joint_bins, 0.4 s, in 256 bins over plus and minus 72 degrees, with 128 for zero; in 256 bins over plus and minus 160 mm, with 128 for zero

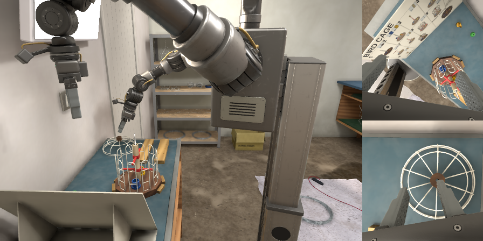R joints 85 26 -120 64 -33 3 -75, 716 -241 970, 39 23 -89, 50 -87 0, 45. L joints 140 43 -129 115 -74 31 -160, 460 340 1285, 0 0 -100, 72 -70 0, 110. Torso joints 899. Base. Camera 22 800 1451, 29 -90 -34, -95 -30 -1

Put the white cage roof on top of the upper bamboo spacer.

121 124 127 110 135 138 122 103 128 128 128 128 128 128 128 255 128 128 128 128
